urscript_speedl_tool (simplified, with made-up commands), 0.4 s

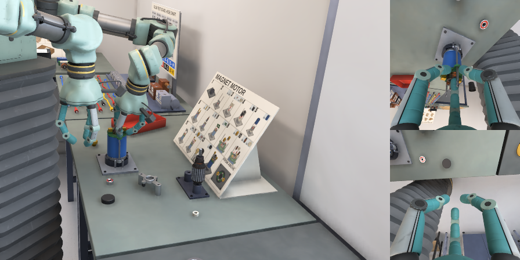R -237 377 883, 0 100 0, -22 0 -98, 25, tips 0 -21 146, 18 10 147, -18 10 147. L -179 443 1118, -26 93 26, -29 18 -94, 22, tips 0 17 146, 15 -8 146, -19 -12 147. Base. Camera 1378, 3 36 93, 100 -8 0

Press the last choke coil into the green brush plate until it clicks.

right: speedl(in_tool([0.000, 0.000, 0.000, 0.00, 0.00, 0.00]), a=5)
right: rq_move(210)
right: set_thumb([0.000, 0.000, 0.000])
right: set_index([0.000, 0.000, 0.000])
right: set_middle([0.000, 0.000, 0.000])
left: speedl(in_tool([-0.005, -0.002, -0.006, 0.00, 0.00, 0.00]), a=5)
left: rq_move(244)
left: set_thumb([0.000, 0.000, 0.000])
left: set_index([0.000, 0.000, 0.003])
left: set_middle([0.009, 0.006, -0.001])
set_base([0.000, 0.000, 0.000])
